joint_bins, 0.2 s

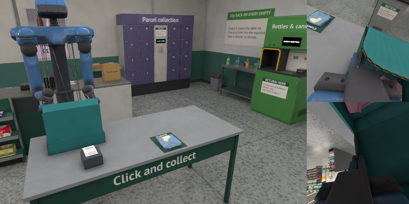R joints -15 -4 113 -22 -67 -149, 551 -173 233, 71 -17 -68, 26 97 3, 7. L joints -13 -5 113 -22 -60 28, 561 179 235, 77 15 -62, 21 -98 3, 7. Torso joints 837. Base. Camera 2018 -93 830, -84 43 -34, 46 89 -1

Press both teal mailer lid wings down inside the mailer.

126 122 130 123 136 134 12 127 122 129 125 138 134 12 128 128 128 128
